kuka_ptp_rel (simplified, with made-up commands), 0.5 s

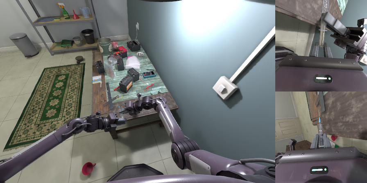R joints 24 -4 -3 58 -70 -35 -108, 536 57 87, 13 80 -58, 2 -59 -81, 15. L joints 25 47 -58 97 -31 3 -49, 460 42 96, 27 -78 -57, 29 -50 82, 16. Torso joints 461. Camera 132 -8 749, 66 -7 -75, -11 -99 0

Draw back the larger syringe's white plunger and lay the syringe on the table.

R: GRIP(8.2)
L: PTP_REL {A1 -1.69, A2 1.16, A3 -0.07, A4 2.96, A5 1.27, A6 -1.48, A7 0.20}
L: GRIP(9.5)
